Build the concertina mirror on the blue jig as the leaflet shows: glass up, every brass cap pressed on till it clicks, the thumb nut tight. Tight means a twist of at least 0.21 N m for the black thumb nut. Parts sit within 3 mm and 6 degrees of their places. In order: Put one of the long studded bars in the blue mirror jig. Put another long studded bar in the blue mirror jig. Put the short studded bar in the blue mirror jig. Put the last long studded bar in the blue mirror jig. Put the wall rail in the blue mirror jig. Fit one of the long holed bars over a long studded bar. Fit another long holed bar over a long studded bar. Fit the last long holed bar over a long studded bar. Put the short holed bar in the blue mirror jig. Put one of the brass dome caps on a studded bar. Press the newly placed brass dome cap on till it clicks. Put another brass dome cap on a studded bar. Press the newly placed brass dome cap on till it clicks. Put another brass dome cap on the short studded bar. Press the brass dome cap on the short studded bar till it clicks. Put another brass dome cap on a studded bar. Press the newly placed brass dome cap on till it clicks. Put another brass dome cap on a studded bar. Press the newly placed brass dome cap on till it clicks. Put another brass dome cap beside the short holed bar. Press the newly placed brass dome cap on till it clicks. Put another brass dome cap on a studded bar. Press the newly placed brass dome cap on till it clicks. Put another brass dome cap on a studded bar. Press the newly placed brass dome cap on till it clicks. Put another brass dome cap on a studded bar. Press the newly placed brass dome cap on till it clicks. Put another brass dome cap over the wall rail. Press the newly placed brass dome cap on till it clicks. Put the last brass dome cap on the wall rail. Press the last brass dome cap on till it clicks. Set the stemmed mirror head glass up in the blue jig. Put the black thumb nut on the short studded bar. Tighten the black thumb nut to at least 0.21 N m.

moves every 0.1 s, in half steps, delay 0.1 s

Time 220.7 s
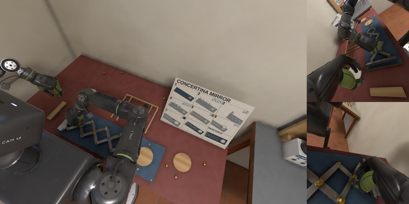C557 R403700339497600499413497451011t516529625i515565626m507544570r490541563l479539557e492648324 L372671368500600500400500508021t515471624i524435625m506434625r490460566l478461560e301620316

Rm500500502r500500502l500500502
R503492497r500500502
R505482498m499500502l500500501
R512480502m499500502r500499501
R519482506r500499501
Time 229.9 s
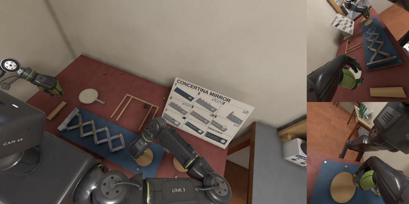C557 R491688292498600497422497438004t515533625i516559625m506544568r490542560l478540554e556635256 L373671368500600500400500508021t515471624i524435625m506434625r490460566l478461560e301620316

R401498523502488501500t500509498i501491498m500500497
R404500522500490500500t501508498i501492498r500501498l500501498
R406502521499490502500t501509497i501491497r500501498
R418510518501492503500m500501498r500501498l500501498e447522587
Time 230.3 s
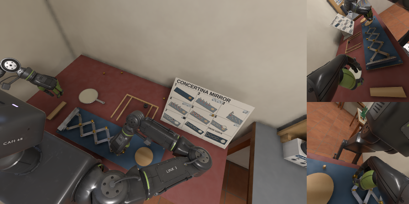C557 R470688298499600497427497431003t515533625i516558626m506544565r490542558l479541553e548643279 L373671368500600500400500508021t515471624i524435625m506434625r490460566l478461560e301620316

R434518513502492501500
R459526507502494501500r500501499
R480528502t501508498i501493498
R494518498501498503500t501507498i501494498
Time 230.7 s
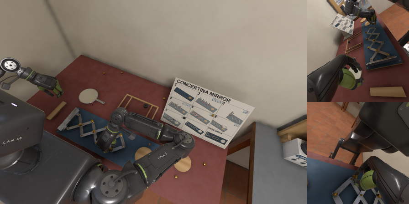C557 R455692301499600497432497427003t515533624i516558626m506545563r490543557l478542551e538648294 L372671368500600500400500508021t515471624i524435625m506434625r490460566l478461560e301619316

R501506498t501505499i501496499m500499502r500499501l501499501
Rt500505499m500499503r500499502l501499502
Rm500499503r500499503l501499503
Rm500500503
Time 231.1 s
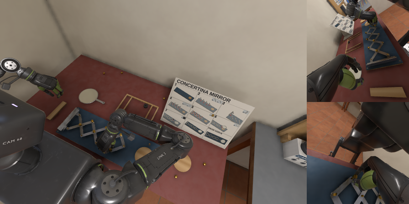C557 R455695301498600498432497426004t515533624i516558626m507544565r490542557l479541552e537650294 L373671368500600500400500508021t515471624i524435625m506434625r490460566l478461560e301619316

R501502498
R498506499
R498508499
R498508499
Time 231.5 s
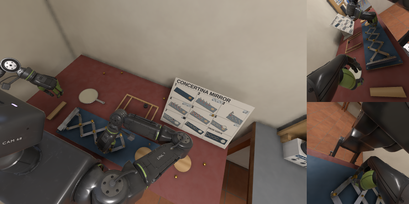C557 R454696301498600498432497426004t515533625i516559626m507544568r490542560l479541554e537650294 L372671368500600500400500508021t515471624i524435625m506434625r490460566l478461560e301619316

R501510498
R501510498
R503510499
R501506498
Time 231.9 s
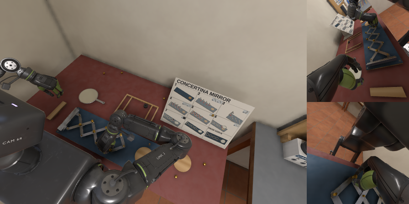C557 R454698302498600498432497426004t515533625i516559626m507544568r490542560l479541554e537652294 L372671368500600500400500508021t515471624i524435625m506434625r490460566l478461560e301619316

R501506498
R501504498
R501504496
hold
